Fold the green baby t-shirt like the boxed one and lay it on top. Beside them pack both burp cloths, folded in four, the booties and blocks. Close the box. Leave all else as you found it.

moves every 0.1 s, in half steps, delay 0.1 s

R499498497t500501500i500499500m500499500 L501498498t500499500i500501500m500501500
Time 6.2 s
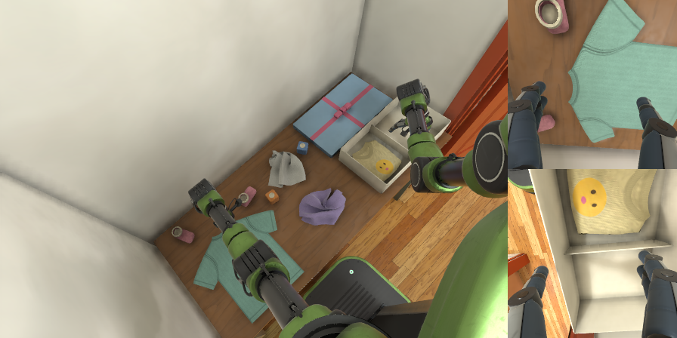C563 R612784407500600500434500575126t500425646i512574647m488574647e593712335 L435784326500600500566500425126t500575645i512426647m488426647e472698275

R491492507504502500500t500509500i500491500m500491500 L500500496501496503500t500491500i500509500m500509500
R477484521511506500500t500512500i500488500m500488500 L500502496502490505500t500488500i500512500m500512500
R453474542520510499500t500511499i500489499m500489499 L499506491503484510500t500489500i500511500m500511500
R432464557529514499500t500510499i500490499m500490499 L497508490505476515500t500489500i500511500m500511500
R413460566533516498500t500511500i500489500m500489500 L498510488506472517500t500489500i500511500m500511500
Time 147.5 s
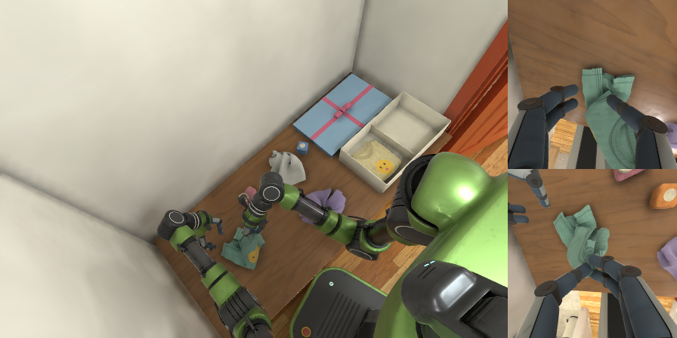C563 R460767318487599489573517566000t500491645i512503647m488503646e549754302 L419785316522594476554509583040t500529646i512472646m488472647e457729251

R501496498
hold
hold
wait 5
R501498498 L501496498
R501490498e499492502 L501490498e498488503
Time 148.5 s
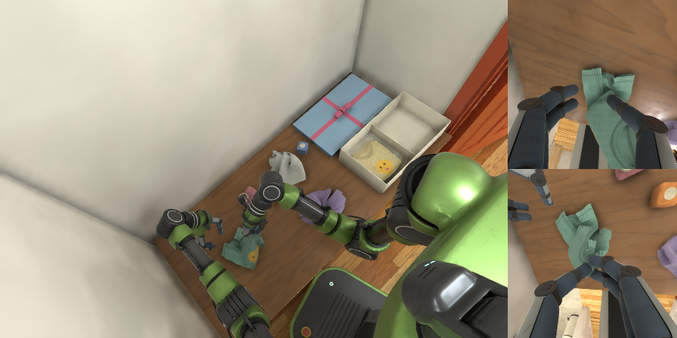C563 R460766317487598488573517566000t500491645i512503647m488503646e549754302 L419785316523594475556509582040t500529646i512472646m488472647e456728252

R501478498e499480502 L501478498e498476503
R501464498e499464502 L501464498e498460503
R502450497e497454500 L501450498e498450503
R502438497e495448504 L504438498e498446503
R501436498e493446502 L504436498e498444503
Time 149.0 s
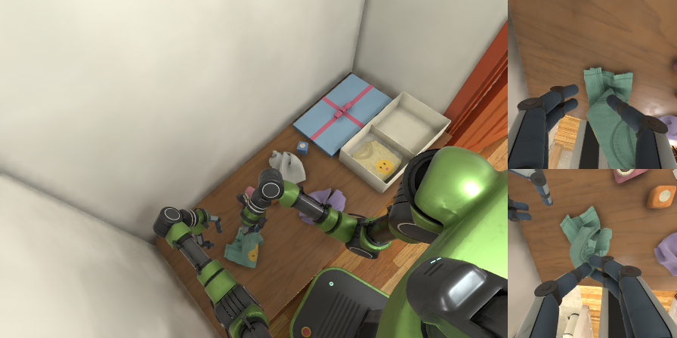C563 R460760317487598488573517566000t500491645i512503647m488503646e549749302 L419778316523594475556509582040t500529646i512472646m488472647e456723252

R501438498e495446504 L501438498e498444503
R501444498e496446502 L501442498e498444503
R501446498e497448500 L501444498e498444503
R501448498e499448502 L501448498e498444503
R501448498e499448502 L502448497e498444503
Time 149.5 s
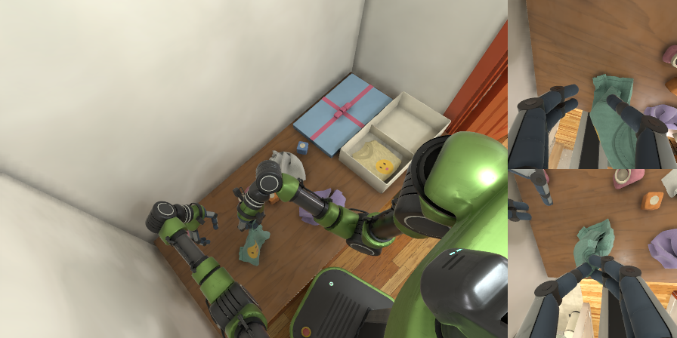C563 R460747317487598488573517566000t500491645i512503647m488503646e548738302 L419765316522594475556509582040t500529646i512472646m488472647e456712252

R501448498e499448502 L502448497e498444503
R501448498e499448502 L501446498e498444503
R503448500e499448502 L501448498e498444503
R503448500e499448502 L501448498e498444503
R501448498e500448500 L501448498e498444503
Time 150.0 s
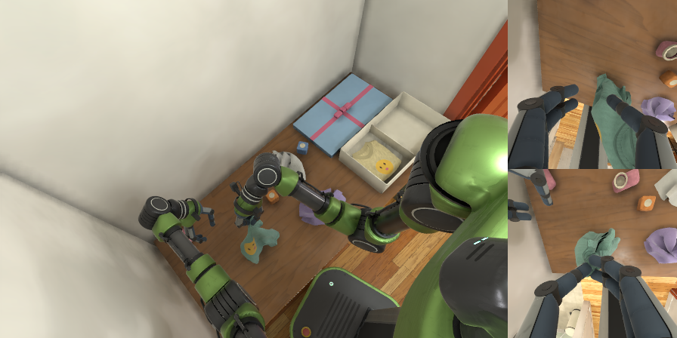C563 R460736317487598488573517566000t500491645i512503647m488503646e548726302 L419754316523594475556509582040t500529646i512472646m488472647e456700252

R502446497e497448500 L502446497e498444503
R502446497e499448502 L502446497e498444503
R501452498e500448500 L502452497e498444503
R501464498e504454498 L501464498e498448503
R501480498e503470500 L501480498e496464505
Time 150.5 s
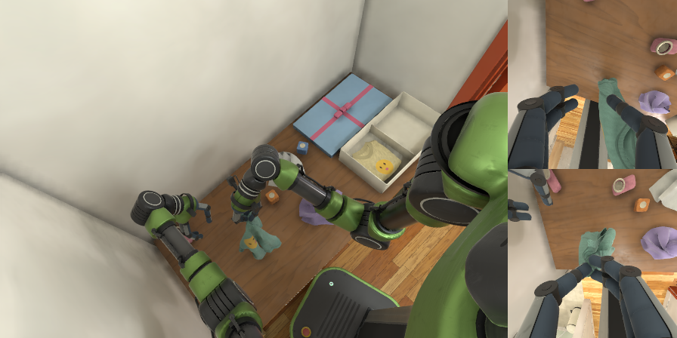C563 R460725317487598488573517566000t500491645i512503647m488503646e548715302 L419744316523594475556509582040t500529646i512472646m488472647e456689252

hold
hold
hold
hold
hold
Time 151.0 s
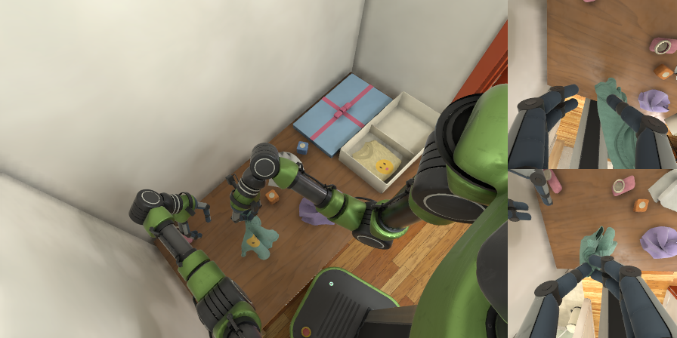C563 R460724317487598488573517566000t500491645i512503647m488503646e549711302 L419742316523594475556509582040t500529646i512472646m488472647e456685252

hold
hold
hold
hold
hold
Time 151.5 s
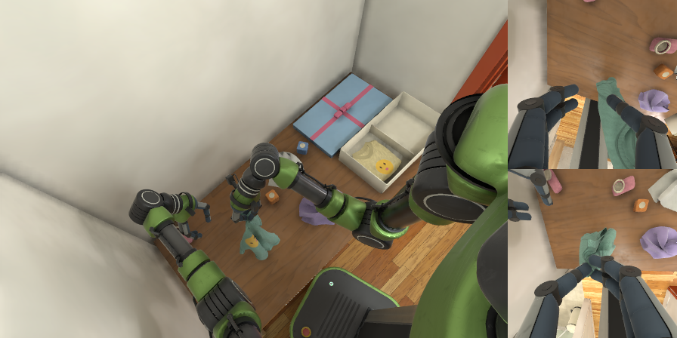C563 R460724317487598488573517566000t500491645i512503647m488503646e549711302 L419742316523594475556509582040t500529646i512472646m488472647e456685252

hold
hold
hold
hold
hold
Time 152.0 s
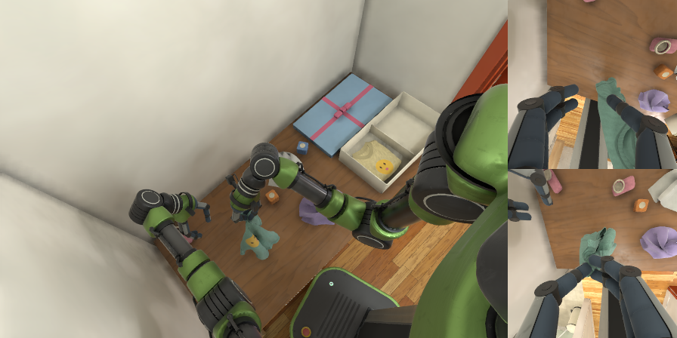C563 R460724317487598488573517566000t500491645i512503647m488503646e549711302 L419742316523594475556509582040t500529646i512472646m488472647e456685252

hold
hold
hold
hold
hold
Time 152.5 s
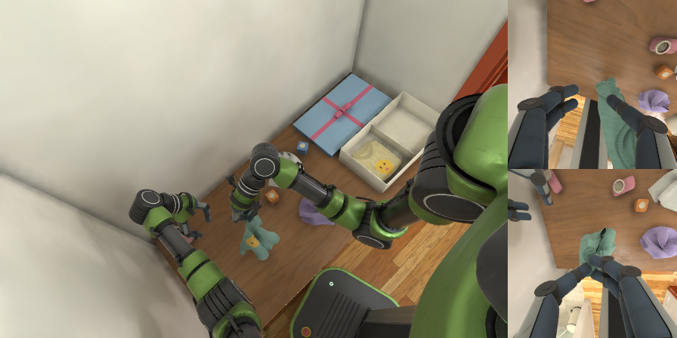C563 R460724317487598488573517566000t500491645i512503647m488503646e549711302 L419742316523594475556509582040t500529646i512472646m488472647e456685252

hold
hold
hold
hold
hold
hold
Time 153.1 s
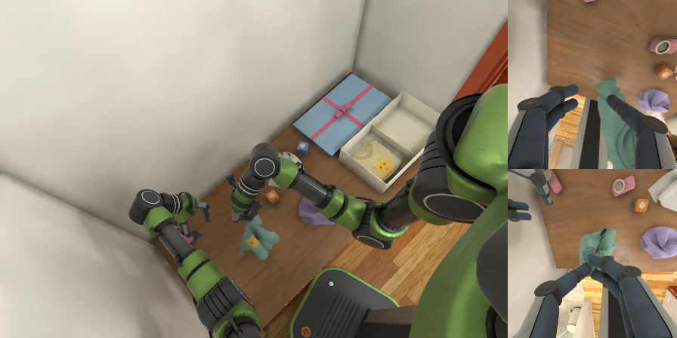C563 R460724317487598488573517566000t500491645i512503647m488503646e549711302 L419742316523594475556509582040t500529646i512472646m488472647e456685252

hold
R494504501503500500500 L497496480502498504500t500496500i500504500m500504500
R485512504 L490494460507494508500t500495500i500505500m500505500
R471524508505500496500 L486492432512490514500t500495500m500505500
R462534511506500495500 L485492414514486518500t500495500i500505500m500505500
R451544516508500493500 L499492402517484520500t500497499i500502499m500502499
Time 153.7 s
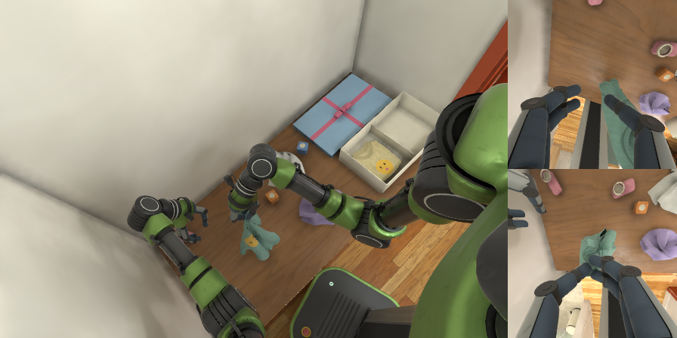C563 R457726319489599490574515566000t500491645i512503647m488503646e546711303 L417742309518596480552508585031t500524646i512476646m488477647e460694242

R444550518508502493500 L513492400517482520500t500490497i500508498m500508498
R442556521506502495500 L533494402516478519500t500497500i500502500m500502500
R442558524505504496500 L548496409512476517500t500492498i500506499m500506499
R442558527505504496500 L557498413510474513500t500504501i500498501m500498501
R445558526505504496500 L562498417509474512500t500504501i500498501
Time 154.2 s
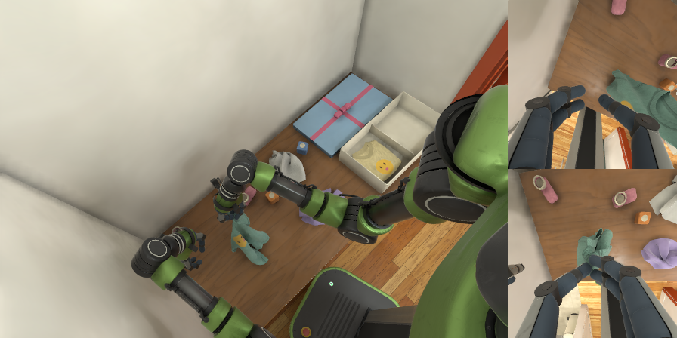C563 R446737323493600494575509566000t500491645i512503647m488503646e539709305 L420741291507599493540504592018t500517644i512482646m488482646e474706225

R444556528505504496500 L565498419507474510500
R444554528504504498500 L567500420507476510500t500502501
R444550531504506498500 L569502421505476506500
R446548532505506496500 L571502425503476502500
R449542532505506496500 L568504433500478500500
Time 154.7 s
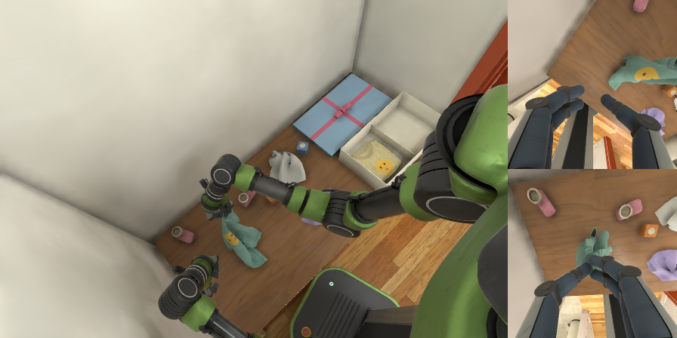C563 R433749329496600497577505563000t500491645i512503647m488503646e528705309 L433741273500600500521500598024t500521645i512480646m488480646e496712207

R453538530504506495500 L562504441500480500500
R464528525 L552504451498484499500
R473520520504504498500 L539504464500488500500
R486510512 L526502479
hold
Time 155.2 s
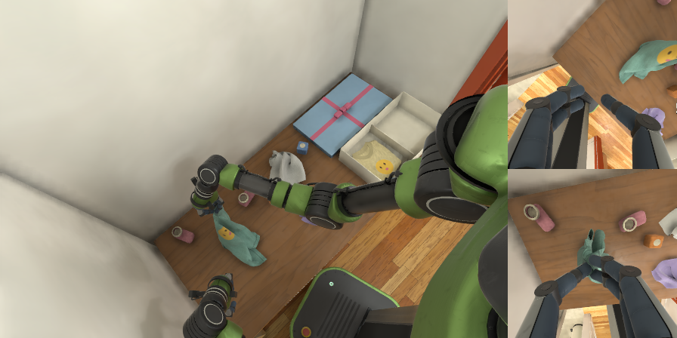C563 R424757335500600499580501560000t500491645i512503647m488503646e518700313 L445742261500600500507500600024t500521645i512480646m488480646e512712196

hold
hold
hold
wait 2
R501500498 L501502498
R501508498e496508502 L501508498e496510502
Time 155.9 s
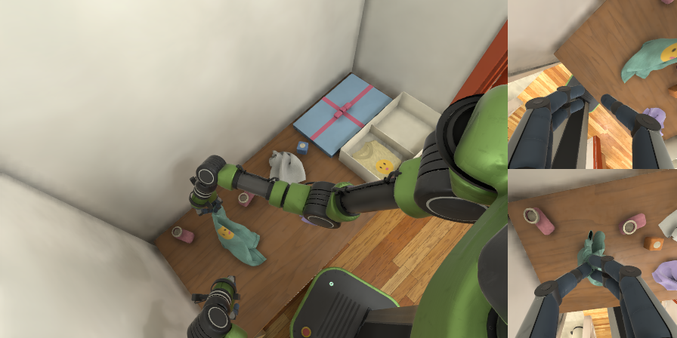C563 R423758336500600501580500560000t500491645i512503647m488503646e517699314 L447742260500600500506500600024t500521645i512480646m488480646e513711195

R503522500e496522502 L501522498e496524502
R503536500e499538502 L503536500e496540502
R503550500e499546502 L503550500e497548500
R503560500e496550502 L503560500e500552500
R501562498e496550502 L503562500e500552500
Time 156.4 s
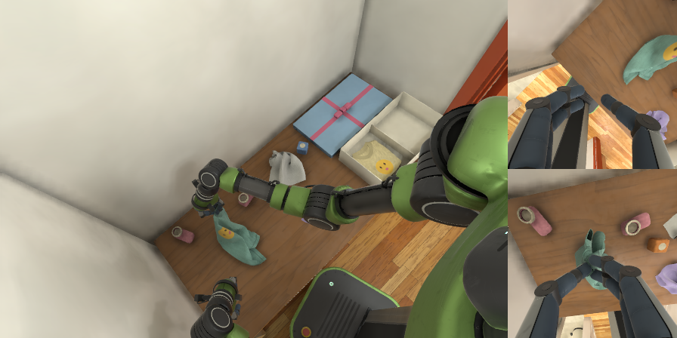C563 R423765336500600501580500560000t500491645i512503647m488503646e517705314 L447749260500600500506500600024t500521645i512480646m488480646e513717195

R501556498e496550502 L501558498e499552502
R501552498e496550502 L501554498e499552502
R503548500e499550502 L501548498e496552502
R503548500e499550502 L503548500e496552502
R503548500e499550502 L503548500e496552502
